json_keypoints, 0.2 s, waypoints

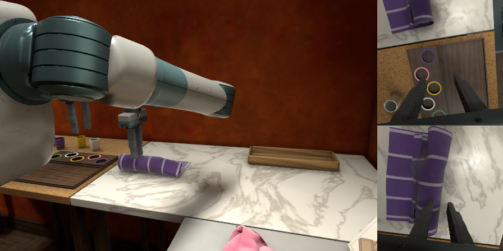R 546 -47 83, 0 0 -100, -100 0 0, 30. L 544 191 172, 0 0 -100, -100 0 0, 60. Base. Camera -255 -530 422, 92 31 -25, 31 -95 -4
{"right": {"points": [545.6, -47.2, 202.6, 570.6, -47.5, 82.6, 520.8, -47.3, 82.6]}, "left": {"points": [543.5, 191.3, 292.4, 503.6, 191.0, 172.4, 583.4, 190.6, 172.4]}, "base": [0.0, 0.0, 0.000]}

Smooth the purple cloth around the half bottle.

{"right": {"points": [544.7, -47.0, 191.7, 569.6, -47.3, 71.7, 519.8, -47.1, 71.7]}, "left": {"points": [543.6, 191.4, 292.3, 503.7, 191.0, 172.3, 583.6, 190.7, 172.3]}, "base": [0.0, -0.1, 0.000]}
